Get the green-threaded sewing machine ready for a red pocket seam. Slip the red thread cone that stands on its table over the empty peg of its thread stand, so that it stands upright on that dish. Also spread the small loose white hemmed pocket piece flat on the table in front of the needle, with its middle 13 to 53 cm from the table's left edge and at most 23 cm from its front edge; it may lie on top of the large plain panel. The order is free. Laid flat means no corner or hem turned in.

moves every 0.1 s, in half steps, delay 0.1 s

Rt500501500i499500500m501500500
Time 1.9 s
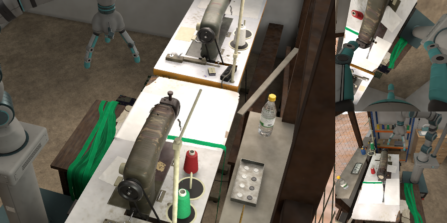C541 R447738600500600500405500532184t500394679i591553679m409553679e345695580

R511508495t500512500i490494500m510494500
R529520486501502498500
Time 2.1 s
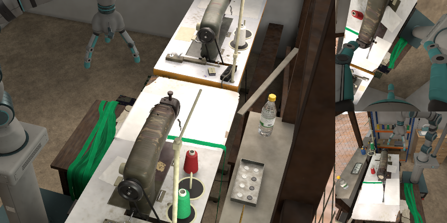C541 R448738600500600500405500532184t500398679i588551679m412551679e346695580

R552534478505504495500t500510499i491495499m509495499
R570542468506504492500t500507499i491495499m509495499
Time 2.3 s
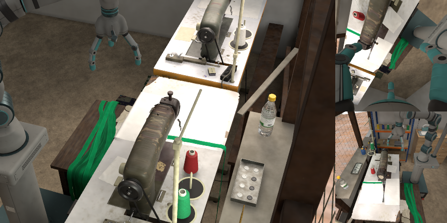C541 R453742598502600502406501534167t500407679i581547679m419547679e349695581

R579550464504504493500t500506500i490494500m510494500
R583554461504506493500t500506500i490494500m510494500
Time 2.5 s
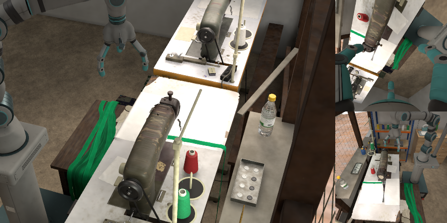C541 R462748594504600504406503535155t500411679i575543679m425543679e355696581

R583554463506506490500t500506500i489494500m511494500
R583554463506506490500t500507500i490494500m510494500
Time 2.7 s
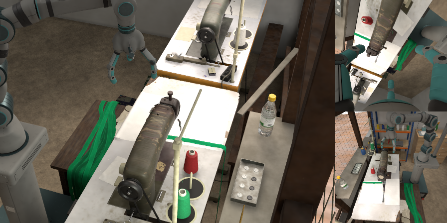C541 R472754590507600506407504537143t500415679i569540679m431540679e361698581

R585554460505506488500t500508500i490494500m510494500
R585554460505506488500t500509500i490494500m510494500
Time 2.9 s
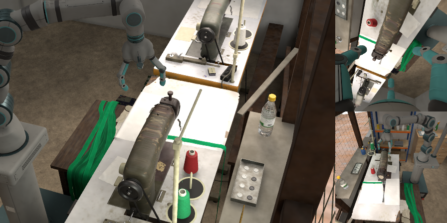C541 R481760585510599508408506539130t500419679i562536679m438536679e367700581

R583552463506506490500t500509500i490494500m510494500
R585554462506504490500t500509500i490494500m510494500
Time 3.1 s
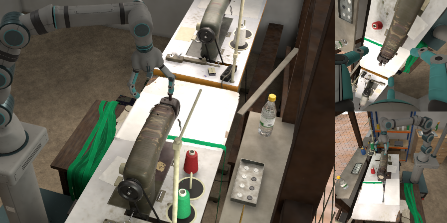C541 R490766581513599510409508541117t500425679i556532679m444532679e374703580

R585554462506504490500t500509500i490494500m510494500
R585554462506506490500t500509500i490494500m510494500
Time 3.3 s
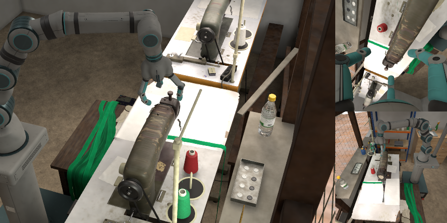C541 R500772577516598512410510543104t500431679i550529679m449529679e382707579

R585554462505506488500t500512500i491495500m509495500
R583554461505506488500t500512500i496498500m504498500
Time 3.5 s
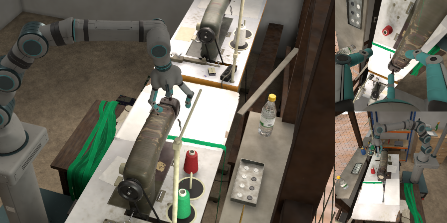C541 R509778573520597513411512545091t500437679i545526679m455526679e390712578

R577560464506506490500t500512500i497498500m503498500
R570570468506504490500t500501500
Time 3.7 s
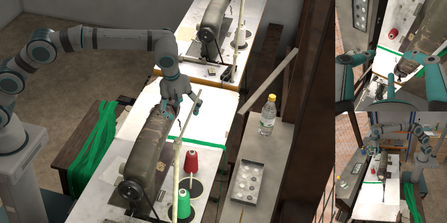C541 R518784569523596515413513547083t500445679i543525679m457525679e397718576

R552584478504504493500t500506499i488493497m512493497
R530596488t500505500i499500500m501500500
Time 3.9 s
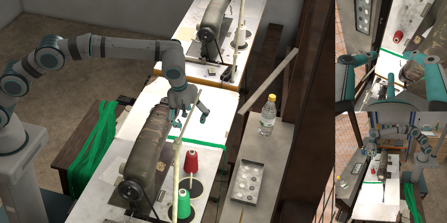C541 R524794566525596516414514548078t500446679i540523678m460523678e402723575

R514602496t500505500
R504600499i502501501m499501501
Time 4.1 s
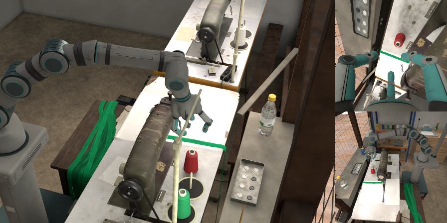C541 R526805566525595516414514549073t500451679i539523678m461523678e404726574

R500594500t500501500i502501500m498501500
R498588501
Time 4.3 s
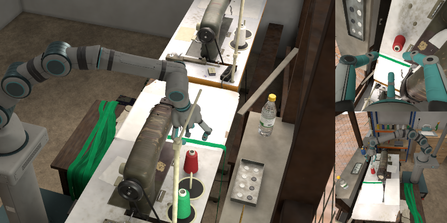C541 R526816566525595516414514549074t500451679i540523679m461523679e405727574

R498574501499500498500i502501500m498501500
R500556500
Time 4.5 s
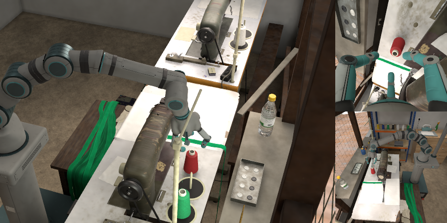C541 R526824566526595516414515549075t500452679i541524678m459524678e406729574

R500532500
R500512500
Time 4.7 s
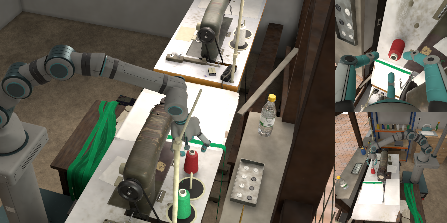C541 R526829566526595516414515549076t500452679i541524679m459524678e407731574

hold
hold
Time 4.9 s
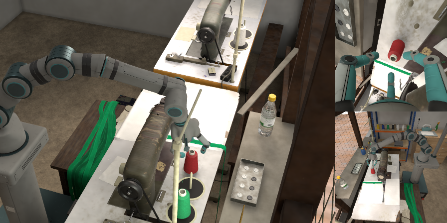C541 R526829566526595516414515549076t500452679i541524679m459524678e407731574

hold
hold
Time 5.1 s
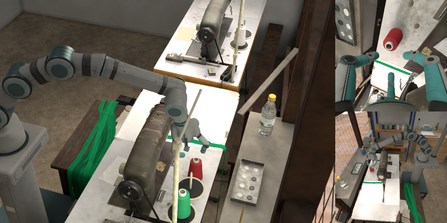C541 R526828566526595516414515549076t500452679i541524679m459524678e407730574

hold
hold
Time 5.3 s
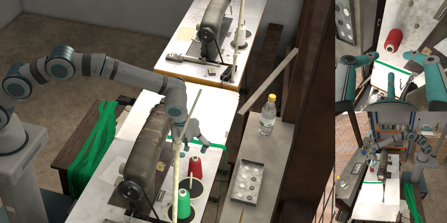C541 R526828566526595516414515549076t500452679i541524679m459524678e407730574

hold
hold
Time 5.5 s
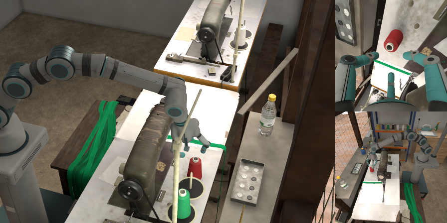C541 R526828566526595516414515549076t500452679i541524679m459524678e407730574

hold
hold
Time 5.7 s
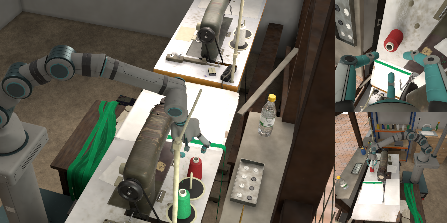C541 R526828566526595516414515549076t500452679i541524679m459524678e407730574

R504496484496506495500
R508494467495512489500
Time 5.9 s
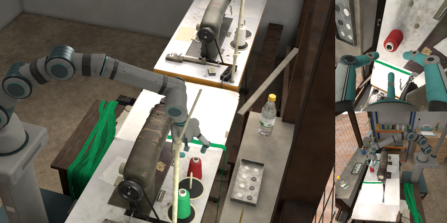C541 R526828564528595515415517550076t500452679i541524679m459524679e407730574

R509504458492512488500
R510520462492512488500
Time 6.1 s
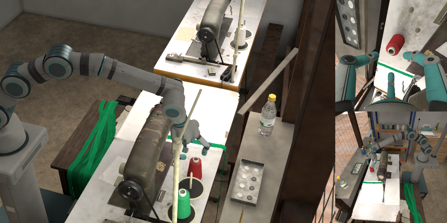C541 R528828559533594511419522554076t500452679i541524679m459524679e405728573

R506542478495508491500
R502552493
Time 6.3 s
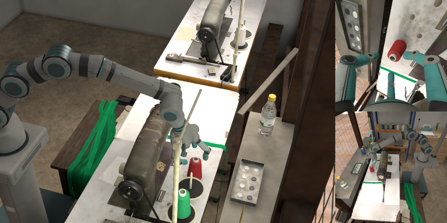C541 R529832556537593508421526556076t500452679i541524679m459524679e405729573

R500556500
R500548500
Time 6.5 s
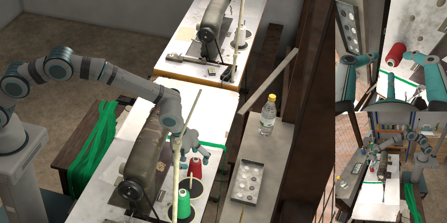C541 R529839556537593508421526556076t500452679i541524679m459524679e407731573

R500542500
R498538501
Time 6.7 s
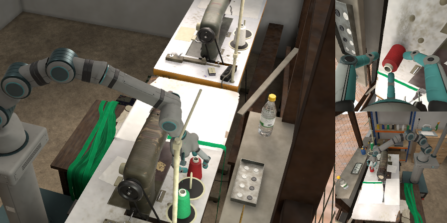C541 R529844556537593508421526556076t500452679i541524679m459524679e408733573

R500532500
R500530500
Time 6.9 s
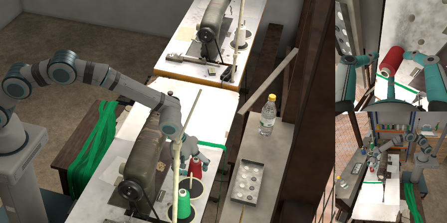C541 R529847556537593508421526556076t500452679i541524679m459524679e409735573

R500516500
hold
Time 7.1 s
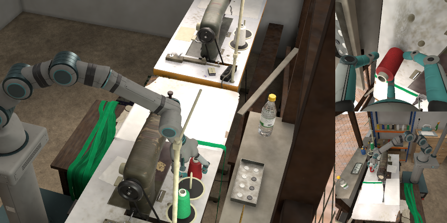C541 R529850556537593508422527556076t500452679i541524679m459524679e410736573

hold
Rt500504500i496498500m504498500
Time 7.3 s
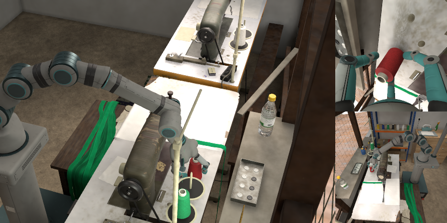C541 R529850556537593508422527556076t500452679i541524679m459524679e410736573

R500500500
Rt500504500
Rt500504500i496498500m504498500
